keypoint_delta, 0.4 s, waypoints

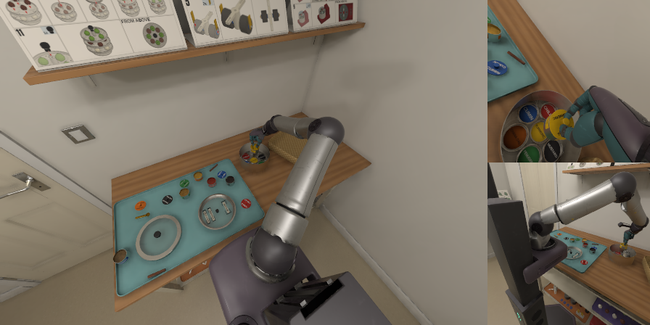R 70 697 722, 0 100 0, -79 0 61, 3, tips 15 33 124, 16 58 125, 6 45 63, -10 43 56, -22 42 50. Base. Camera 1706, 0 77 64, 100 0 0

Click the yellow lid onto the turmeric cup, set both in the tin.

R499563500496501503503501498t501510497i502489496m500500501r500500500l500500500
